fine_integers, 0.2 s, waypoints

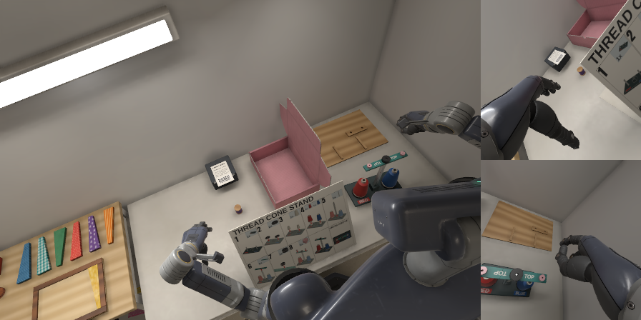R 378 -385 310, -4 3 -100, 89 -45 -5, 0, tips 33 78 94, 29 110 121, 5 40 64, -10 37 59, -22 37 55. L 400 381 218, 0 0 -100, -90 43 0, 96, tips 15 12 123, 21 -106 124, 4 -106 125, -13 -107 122, -28 -104 102. Base. Camera 17 249 1151, 56 -10 -82, -41 -89 -18
37787,-38452,31050,-26354,-16265,283,0,3312,7784,9445,2881,10981,12148,539,4025,6421,-1003,3742,5873,-2209,3728,5467,40028,38060,21834,-16768,26567,-6,9600,1504,1199,12308,2111,-10566,12423,401,-10620,12530,-1255,-10690,12154,-2815,-10436,10223,0,0,0

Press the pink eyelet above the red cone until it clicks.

40235,-45086,31250,-24966,-19110,30,0,3310,7778,9441,2885,10998,12141,541,4026,6411,-1008,3743,5916,-2184,3700,5478,39981,37974,21767,-16947,26434,-2,9600,1502,1198,12309,2112,-10566,12424,401,-10619,12530,-1257,-10690,12154,-2817,-10436,10223,-4,-3,-6
